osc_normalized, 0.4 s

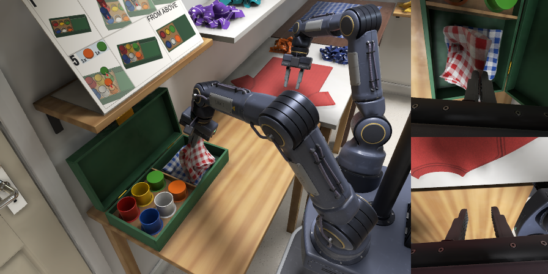R 385 -392 120, 0 44 -90, -100 -1 -1, 38. L 564 111 135, 35 0 -94, 94 -2 35, 3. Base. Camera 93 744 802, 42 -65 -64, -87 -49 -8

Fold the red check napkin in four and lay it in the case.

[0.000, 0.000, 0.000, 0.000, 0.000, 0.000, 0.30, 0.130, -0.002, -0.148, -0.008, 0.113, -0.002, 1.00, 0.000, 0.000, 0.000]
